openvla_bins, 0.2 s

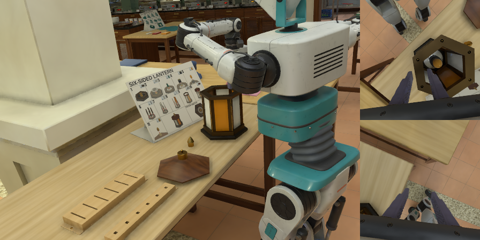R 513 -173 1653, 11 92 38, 94 2 -34, 62. L 244 -156 1539, 10 92 38, -93 22 -29, 41. Base. Camera 1502, -11 -92 -38

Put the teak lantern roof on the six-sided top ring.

128 128 128 128 128 128 123 117 120 110 128 128 128 127 128 128 128
